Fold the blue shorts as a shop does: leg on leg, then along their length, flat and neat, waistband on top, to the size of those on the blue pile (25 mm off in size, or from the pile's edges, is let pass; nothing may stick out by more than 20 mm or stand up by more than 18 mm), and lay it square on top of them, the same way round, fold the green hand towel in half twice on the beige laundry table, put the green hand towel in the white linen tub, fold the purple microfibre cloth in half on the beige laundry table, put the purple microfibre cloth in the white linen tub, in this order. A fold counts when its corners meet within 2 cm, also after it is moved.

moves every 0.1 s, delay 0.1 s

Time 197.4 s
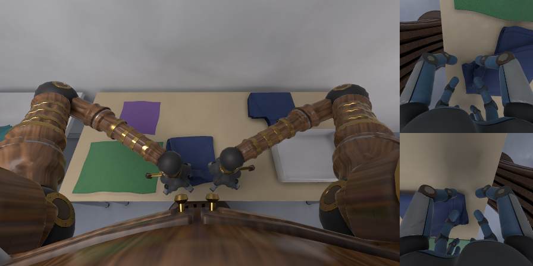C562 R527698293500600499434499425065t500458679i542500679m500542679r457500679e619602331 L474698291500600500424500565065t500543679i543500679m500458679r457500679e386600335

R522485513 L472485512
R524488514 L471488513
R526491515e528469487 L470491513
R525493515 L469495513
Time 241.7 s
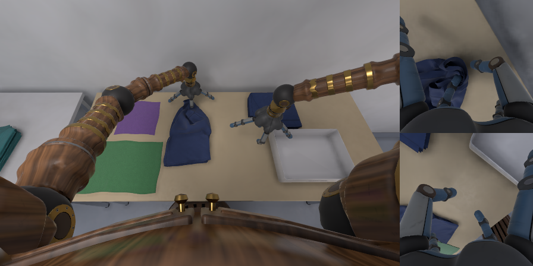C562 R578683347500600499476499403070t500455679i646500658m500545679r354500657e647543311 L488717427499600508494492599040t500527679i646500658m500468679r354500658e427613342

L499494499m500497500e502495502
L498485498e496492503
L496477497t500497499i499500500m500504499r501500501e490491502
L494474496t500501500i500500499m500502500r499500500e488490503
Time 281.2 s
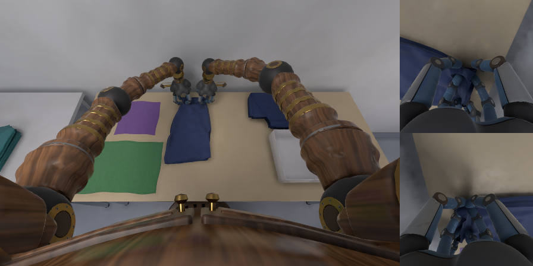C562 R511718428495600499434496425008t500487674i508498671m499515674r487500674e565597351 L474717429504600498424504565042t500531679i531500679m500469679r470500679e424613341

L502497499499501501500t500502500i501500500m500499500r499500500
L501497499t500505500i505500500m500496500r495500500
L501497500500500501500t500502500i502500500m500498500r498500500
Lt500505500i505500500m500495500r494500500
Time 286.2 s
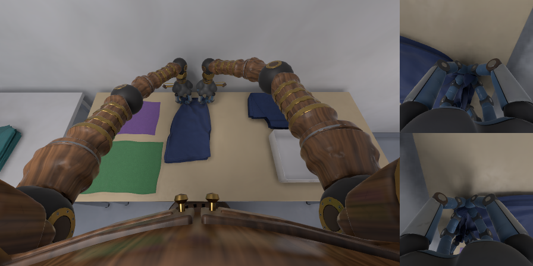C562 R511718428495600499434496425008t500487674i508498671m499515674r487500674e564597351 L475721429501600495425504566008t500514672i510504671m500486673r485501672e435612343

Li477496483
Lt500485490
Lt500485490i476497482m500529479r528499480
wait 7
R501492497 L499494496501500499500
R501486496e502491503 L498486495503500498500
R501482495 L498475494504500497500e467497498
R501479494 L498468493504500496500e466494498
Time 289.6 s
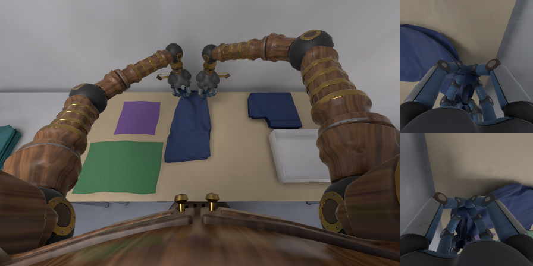C562 R512692420495600501434498425009t500487674i508498671m499515674r487500674e581575354 L476690420505600502425502566008t500514673i510503671m500486673r485501673e405608339

R502477487 L500476485501500500500e489492499
R502477485502500499500 L501476484502500500500e488494498
R503477483502500499500 L501476483502500501500
R502477481503500500500e511478498 L501475480503500501500
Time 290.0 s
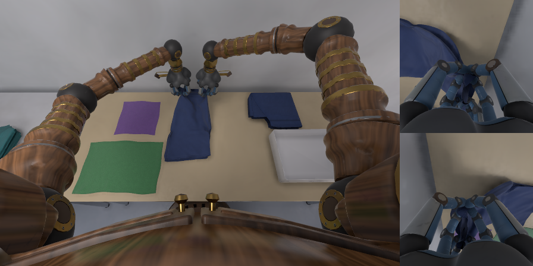C562 R512683415496600505434501425009t500487674i508498671m499515674r487500674e588566353 L476681414505600506425500566008t500514673i510503671m500486673r485501673e398605338

R503477479503500500500 L501475478503500501500
R503477477503500499500 L501477476503500501500
R503479475504500499500 L501479474503500501500
R503481474504500499500 L502480473504500501500
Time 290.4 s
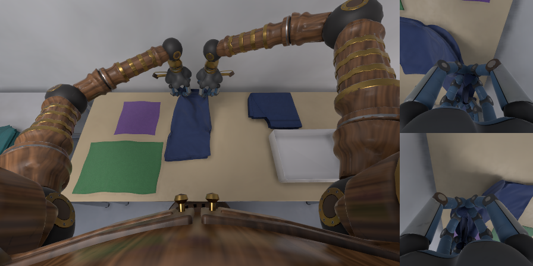C562 R513674406497599510434506425009t500487674i508498671m499515674r487500674e594555351 L477671405503599511425495566008t500514673i510503671m500486673r485501673e391604335

R503482473504500499500e506480496 L502480471504500501500
R504484471504500499500e507480495 L502482469504499501500
R504485469504500499500e506481495 L502484468504499501500
R504489468504501499500e503484496 L502488466504500501500
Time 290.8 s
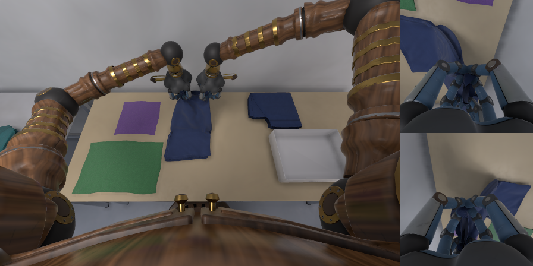C562 R514666394498598517434512425009t500487674i508498671m499515674r487500674e598545349 L478663393502598518424490565008t500514673i510504671m500486673r485501673e385604332

R504492467504501499500 L502491465504500501500
R504494466504500499500 L503494464504500501500e494501495
R504495466505500498500 L503495464504500502500
R504498465505500499500 L503497464505500501500
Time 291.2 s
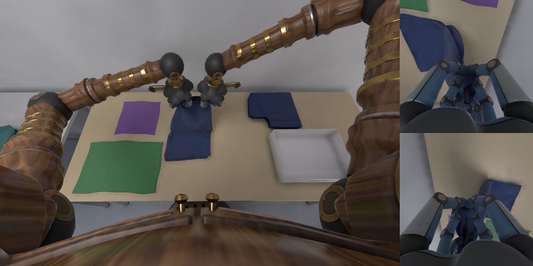C562 R515663381499597525434518427008t500487674i508498671m499515674r487500674e601538347 L479660379501597526425484564008t500514673i510504671m500486673r485501673e380605329

R504500466505500499500 L503500464505500501500
R504505466506500500500e500506501 L502504465505500501500
R504511467507500500500 L502510466506500500500
R504515469507501499500 L502514467507500500500
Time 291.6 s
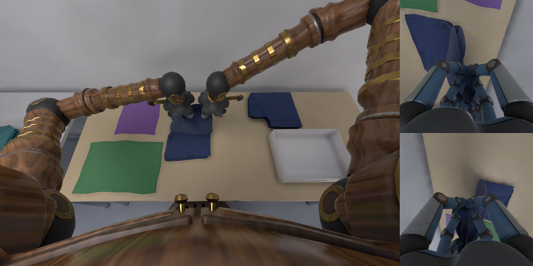C562 R516664367499594533434525429008t500487674i508498671m499515674r487500674e602538347 L479661364500594534425478562008t500514673i510504671m500486673r485501673e378608326

R504517471507501499500 L502516469507500501500
R504519472508500500500 L502519471507500501500
R503521474508500500500 L502521473508500501500
R503522476508500500500 L502522474508500500500
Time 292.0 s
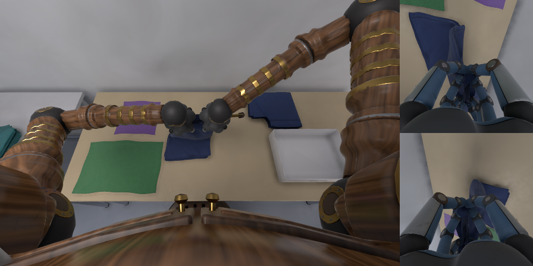C562 R517672356499590544434533432008t500487674i508498671m499515674r487500674e600549349 L480669352500590544425471559008t500514673i510504671m500486673r485501673e377614321

R503522477507500500500 L502523475507500500500
R502522478507500500500e485535504 L501523476507500501500
R502522479507500499500e484535504 L501523477506500501500
R503522480506500499500e485534502 L501523479506500500500
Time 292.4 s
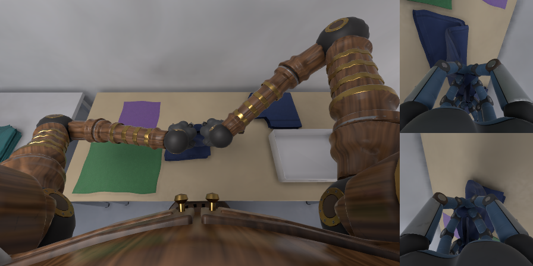C562 R517682347499585553434539436008t500487674i508498671m499515674r487500674e595566352 L481679342500584554425464555008t500514673i510504671m500486673r485501673e378620318

R503523482506501500500e487533501 L501523481505500500500
R502522484505501500500 L502523483504500501500
R502522486504500499500 L502523484504500501500
R502521488504500499500 L501522486504500500500
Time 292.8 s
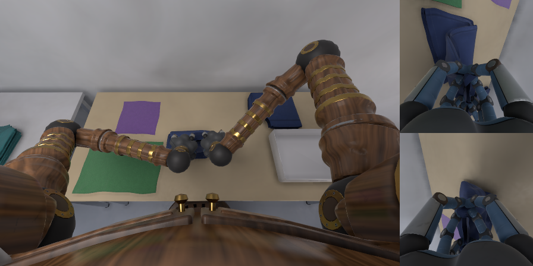C562 R518691340499580560434544440008t500487674i508498671m499515674r487500674e589580352 L482689335500580560425460552008t500514673i510504671m500486673r485501673e381625316

R502521488503500500500r530500478 L500522487503500500500
R502520490502500500500 L500521489
R502519491502500500500 L501521490501500500500
R502518493e502521492 L501520491501500500500
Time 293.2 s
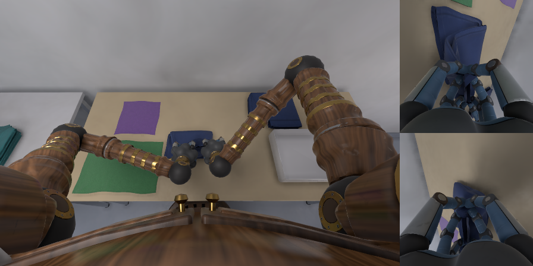C562 R518700336499578563434547441008t500487674i508498671m499515674r487500674e585591351 L482698330500577564425458551008t500514673i510504671m500486673r485501673e383629314

R502516494e512524488 L500517493
R501509496e511516491 L500510496
Re505506496
hold
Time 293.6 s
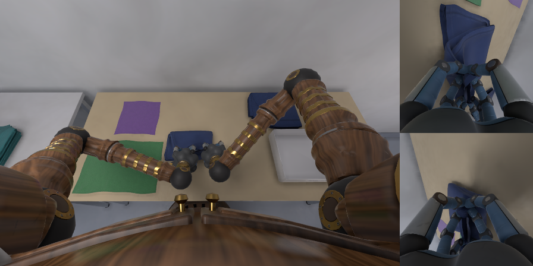C562 R518705334499577564434547442008t500487674i508498671m499515674r487500674e587600347 L482704328500577564424458550008t500514673i510504671m500486673r485501673e385632313

L499500499
hold
R501500499 L500500498
R502502495e503504497 L500502494
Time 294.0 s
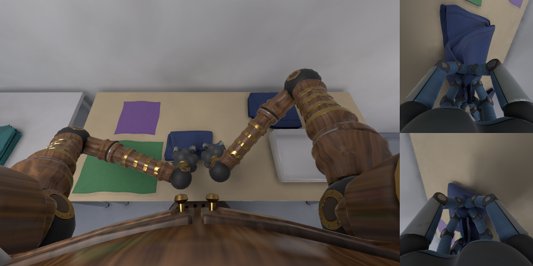C562 R518705334499577563434547442008t500487674i508498671m499515674r487500674e588600347 L482705328500577564424458551008t500514673i510504671m500486673r485501673e385632313

R502504491498500500500e508509493 L500505490498500501500
R502507488497500499500e512512492 L500508487497500500500
R503509487496501499500e513513491 L500510486496500500500
R503509486495501500500e514512490 L500510485495500500500
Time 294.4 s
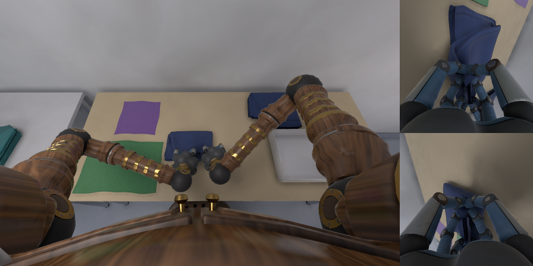C562 R518708330499579561434546440008t500487674i508498671m499515674r487500674e590604344 L482708324500579562424460552008t500514673i510504671m499486673r485501673e385633312

R503509487495500500500e514510490 L500510485495500500500
R503509488495500500500e512508491 L500510488495500500500
R503507491496500500500e510505494 L500509490496500501500
R502504494e506503497 L499505494
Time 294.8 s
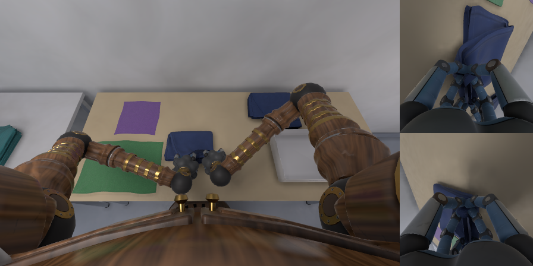C562 R519712324499583555434541437008t500487674i508498671m499515674r487500674e595610340 L483712319501583556424464555008t500514673i510504671m499486673r485501673e385635310

L498501497499500500500
hold
hold
R502500500 L499500499
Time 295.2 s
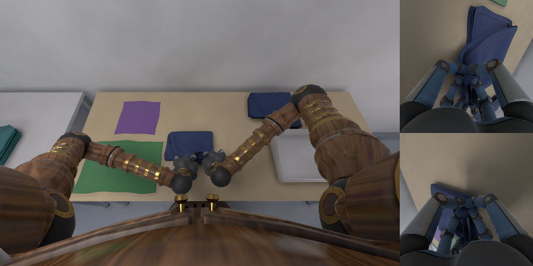C562 R519713323499584554434540436008t500487674i508498671m499515674r487500674e596611339 L483713318501584555424465555008t500514673i510504671m499486673r485501673e385635309

Ri478502483m501469478r529500478 Li476496483r528499480
R502500500498500499500t500511493i486502491m501478486r521500487 L499500499498500501500t500491494i485496490m501520487r520499487
R502500499496500499500t500498501i503502502m501496498r503500499 L498500498496500501500t500504502i503496502m501502499r502499499
R502500499495501500500t500486505i519502508m501512504r486500505 L498501498495500500500t500514506i518496507m501487505r488499505
R501500499494501500500t500488505i518502508m501511504r487500505 L499501498495500500500t500514506i518496508m501486505r487499506
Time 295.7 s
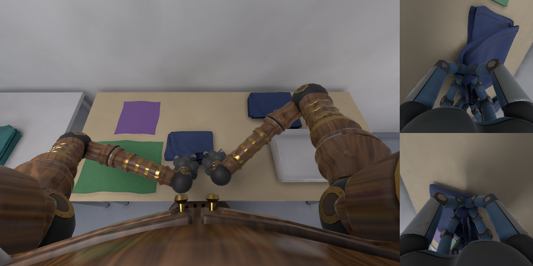C562 R519713323499585552434539435010t500486674i509498671m499516675r486500674e597610340 L483713317500585552425466556010t500514673i510504672m499485674r484501674e385635310

R501500499494500500500t500486503i521501506m500516504r481500504 L500500499495500500500t500513504i521497506m500483504r483499505
R500500498494500500500t500496501i507500502m500506502r494500502 L500500499494500500500t500504501i508500502m500493502r492500502
R500500498494500500500t500494500i507500500m500507500r493500500 L500500498494500500500t500506500i506500500m500494500r493500500
R500500498495500500500t500498500i502500500m500502500r499500500 L500500498494500500500t500502500i501501500m500499500r499500500
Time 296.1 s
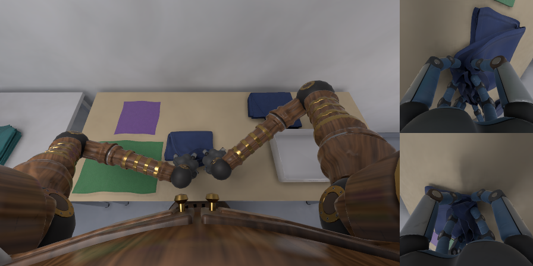C562 R520713323500590544434533433040t500470679i530500679m500530679r470500679e600606340 L482713317500589545425470559042t500530679i532499679m500468679r469500679e383634309

R500500498495500500500t500494500i506500500m500506500r494500500 L500500498494500500500t500505500i504500500m500495500r496500500
R500499498494500500500t500498500i502500500m500502500r498500500 L500500498495500499500t500502500i502500500m500498500r498500500
R501499499494500500500t500494500i506500500m500506500r494500500 L500500498495500499500t500505500i505500500m500495500r495500500
R501500498495500500500t500498500i502500500m500502500r498500500 L500500498495500500500t500502500i502500500m500498500r498500500
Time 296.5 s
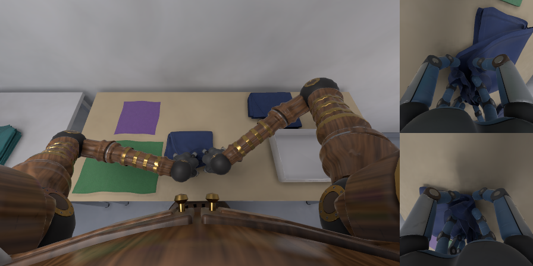C562 R520714322500593537434527430049t500466679i534500679m500534679r466500679e602604340 L482714316500593537425476561050t500535679i535500679m500465679r465500679e382632309

R500501498495499500500t500495500i506500500m500506500r494500500 L500500499495500500500t500505500i505500500m500495500r495500500
R500500498495499500500m500504500 L500500498495500500500
R502500495494500500500t500497500 L500501494494500500500
R502501491492500499500t500498500r498500500 L500501491492500500500t500502500i502500500m500498500r498500500
